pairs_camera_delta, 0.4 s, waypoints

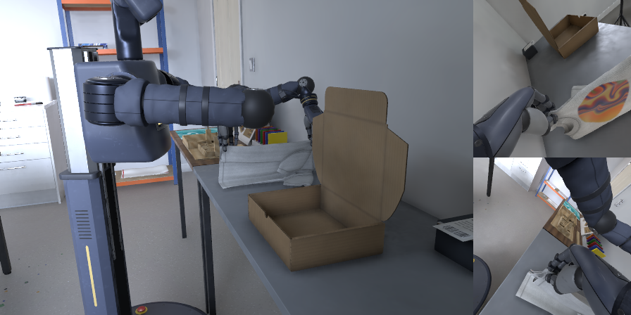R -42 -35 1288, 1 95 31, -27 -29 92, 0, tips 16 42 123, 22 56 125, 5 55 125, -12 50 122, -28 52 109. L 283 -60 1377, 2 95 30, -27 -29 92, 0, tips 17 -47 121, 21 -60 125, 4 -55 124, -12 -52 122, -28 -54 109. Base. Camera 433, -4 -97 -25

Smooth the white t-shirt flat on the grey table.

R: position x=-7 y=-21 z=+17 rotation rx=-0.2 ry=+0.1 rz=-0.1 thumb thumb_x=+5 thumb_y=+38 thumb_z=-24 index index_x=-2 index_y=-24 index_z=-12 middle middle_x=+0 middle_y=-12 middle_z=-6 ring ring_x=+0 ring_y=+0 ring_z=+0 little little_x=+0 little_y=+0 little_z=+0 | L: position x=-7 y=-20 z=+17 rotation rx=-0.1 ry=+0.1 rz=-0.2 thumb thumb_x=+5 thumb_y=-32 thumb_z=-22 index index_x=-1 index_y=+24 index_z=-11 middle middle_x=+0 middle_y=+9 middle_z=-5 ring ring_x=+0 ring_y=-1 ring_z=+0 little little_x=+0 little_y=+0 little_z=+0 | base forward=+0 left=+0 turn_left=+0.0
